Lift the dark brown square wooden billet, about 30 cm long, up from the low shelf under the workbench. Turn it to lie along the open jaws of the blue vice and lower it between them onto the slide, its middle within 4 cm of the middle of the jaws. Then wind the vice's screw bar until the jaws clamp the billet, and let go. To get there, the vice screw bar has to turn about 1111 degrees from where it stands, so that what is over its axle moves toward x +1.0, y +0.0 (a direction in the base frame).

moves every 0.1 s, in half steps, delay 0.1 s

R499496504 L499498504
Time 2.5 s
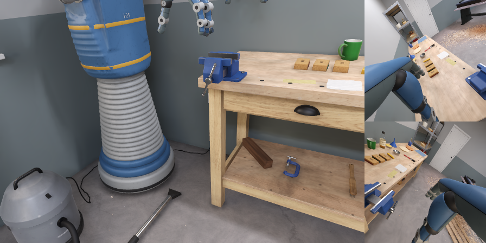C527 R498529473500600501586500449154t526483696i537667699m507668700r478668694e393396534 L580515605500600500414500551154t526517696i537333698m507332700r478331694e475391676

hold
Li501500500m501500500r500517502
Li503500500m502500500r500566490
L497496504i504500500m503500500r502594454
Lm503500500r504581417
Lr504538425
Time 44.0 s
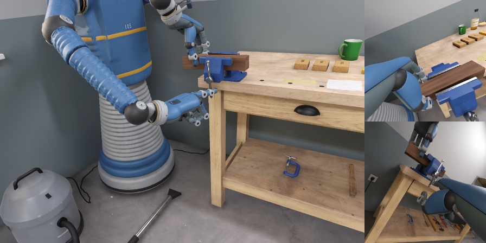C527 R503626481544584532570446546001t567616655i541727657m509557616r483553608e381521482 L514571537519598491451501413050t528467699i542391699m511391701r479416650e489490620

R419440553
R442414540
R469396525
R501392508
R530396491
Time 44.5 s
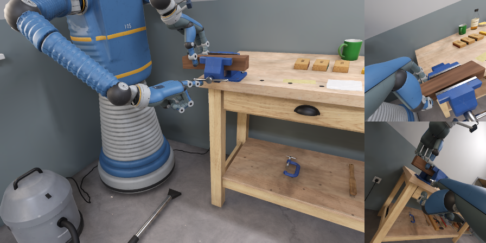C527 R492611488543586529571448548000t567616655i545722663m509557616r483553608e362506477 L513571537518598491451501413050t528467699i542391699m511391701r479416650e489490620

R556412473
R576436461
R592466453
R596498452
R587534455
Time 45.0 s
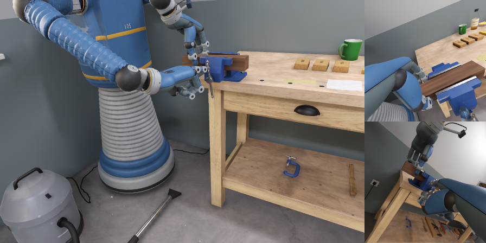C527 R506600481543585531567447552000t567616655i553724661m510557616r483553608e378504479 L513571538518598491451501413050t528467699i542391699m511391701r479416650e489490620

R572566462 L499494504
R547590476
R518606491
R488612510
R459606525
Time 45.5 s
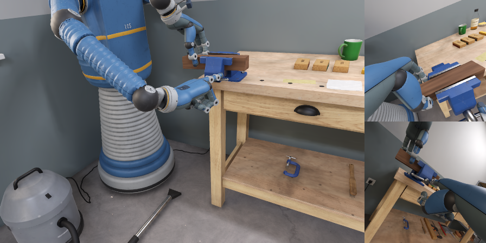C527 R515613476545582535565443550003t567616655i549732650m509557616r483553608e394519486 L513571537518598491451501413050t528467699i542391699m511391701r479416650e489490620

R434586537
R414556552
R406518558
R406478558
R420444551
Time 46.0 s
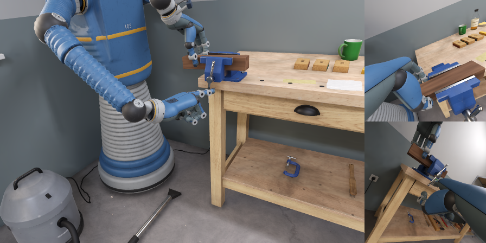C527 R500625485544584531571446546000t567616655i541726659m509557616r483553608e376518480 L514571537519598491451501413050t528467699i542391699m511391701r479416650e489490620

R438418540
R467400525
R497392508
R528396491
R553410475
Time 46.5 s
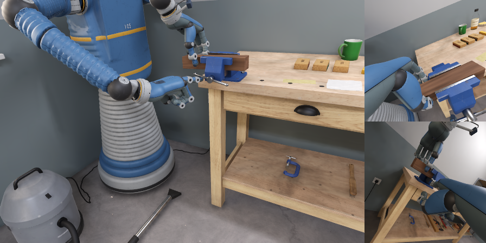C527 R494607489543586529570448549000t567616655i547722663m509557616r483553608e362504477 L513571537518598491451501413050t528467699i542391699m511391701r479416650e489490620

R576434461
R592462453
R596498450
R590532451
R576558459
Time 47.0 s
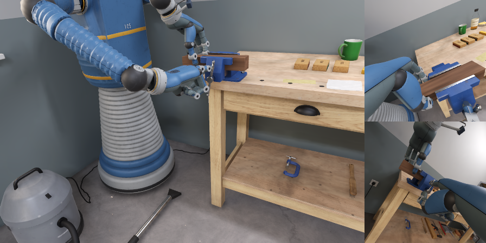C527 R508600481543585532567447552000t567616655i553725660m509557616r483553608e377504479 L513571538518598491451501413050t528467699i542391699m511391701r479416650e489490620

R554574469
R531580483
R513578494
R500568500
R491558504
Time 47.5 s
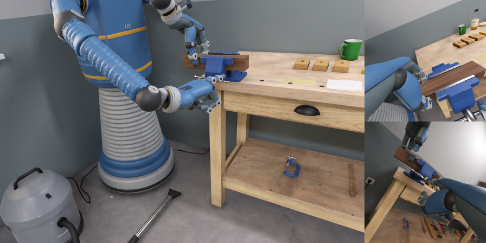C527 R518614476545582534566443550003t567616655i549731652m509557616r483553608e397522488 L514571538518598492451502413050t527467699i542391699m511391701r479416651e488490620

R484552507
R482550509
R480550509
R481546507
R482542507
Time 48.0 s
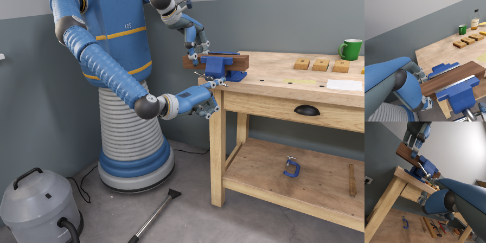C527 R517618478547581535567442546006t567616655i545737644m510557616r483553608e395525488 L514571538519598492451502413050t527467699i542391699m511391701r479416650e488491620

hold
hold
R487532504
hold
hold
R492520501 L498498502498498502500t501485498i499506499m500507498r500498502
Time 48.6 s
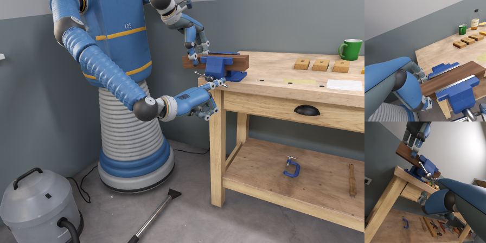C527 R516619478547581535567441545006t567616655i544738643m509557616r483553608e394526487 L514571538519598492451502413050t527467699i542391699m511391701r479416650e488491620

R497508495 Lt500501500i500501500m500501500r500499500
R502492488 Lt500502500i500499500m500499500r500500499
R504476478 Lt500503500i500497500m500498500r500501499
R496470465 Lt500503500i500496500m500497500
R484470452 L495496503t500506500i500492500m500490499r501507493
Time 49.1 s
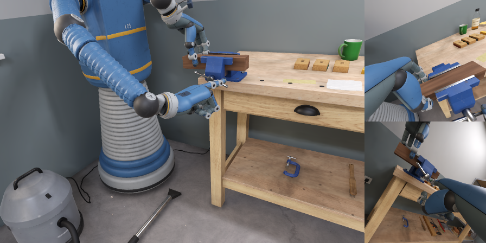C527 R517615474545583533568444547002t567616655i546729655m509557616r483553608e395523487 L514571538518598492452502412057t527470699i542387699m511387701r478415651e488491620

R464478443 L495480503496500501500t500512499i500484500m500484498r502518472e491486496
R448482440 L493458507494502501500t500516499i500479500m500478498r504520461e497460504
R433490441 L492428513490504500500t500512499i500485500m500485499r503512468e507426516
R424492446 L488404522489506502500r500505485e511402528
R429494455 L480390533487508504500t500501500i500498500m500499500r500501494e515382543
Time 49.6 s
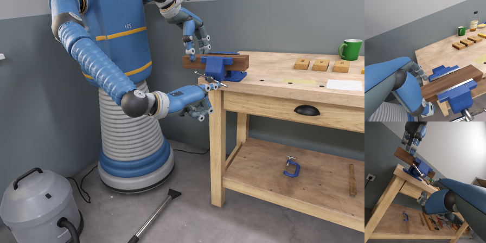C527 R506613460543584531569446549000t567616655i546726659m509557616r483553608e392522486 L513561538518597486450497414095t527486698i542366700m511364699r482435610e491478624

R439494465 L474388542487510504500e508374548
R461496481 L470400545489510504500r500500498e507394550
L470418543493510505500r500500499
R493498505 L478450531
L491474517
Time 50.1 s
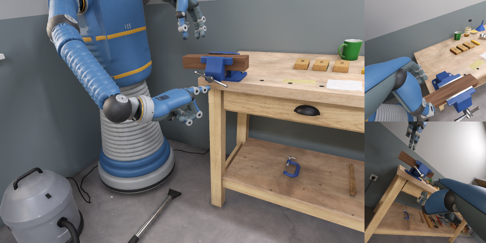C527 R498612455543584531569446549000t567616655i546726659m509557616r483553608e390524485 L507542546516596475443489418095t527486698i542365700m511364699r482436607e496454638

hold
L500498502
hold
L497498506500500500500
hold
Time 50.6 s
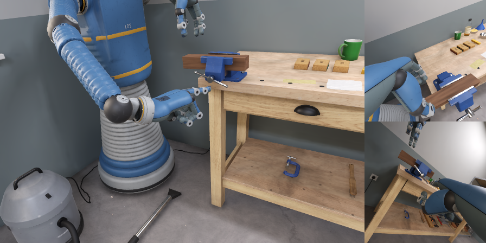C527 R498613455543585531569447549000t567616655i546726659m509557616r483553608e390523485 L507541546515596477444489418095t527486698i542365700m511365699r482436607e496454638

hold
hold
R497494508
hold
hold
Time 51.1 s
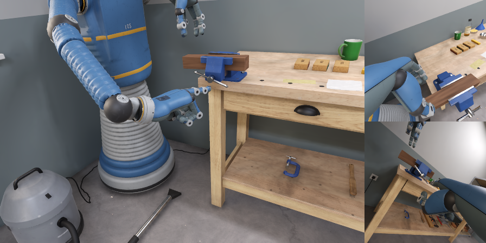C527 R498613455543585531569447549000t567616655i546726659m509557616r483553608e390523485 L507541546515596477444489418095t527486698i542365700m511365699r482436607e496454638

hold
hold
hold
hold
hold
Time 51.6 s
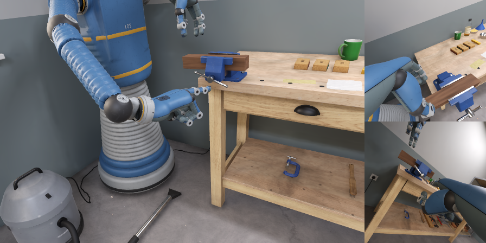C527 R498613455543585531569447549000t567616655i546726659m509557616r483553608e390523485 L507541546515596477444489418095t527486698i542365700m511365699r482436607e496454638

done
